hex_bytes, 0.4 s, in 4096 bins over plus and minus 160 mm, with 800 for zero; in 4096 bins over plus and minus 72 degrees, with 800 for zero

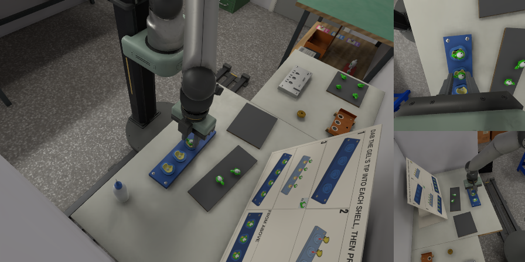R 42 597 398, 0 100 0, 80 0 -60, 29. Base. Camera 636, 8 81 58, 99 -10 0

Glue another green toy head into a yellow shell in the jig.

7FE802843800800800C9F800800800
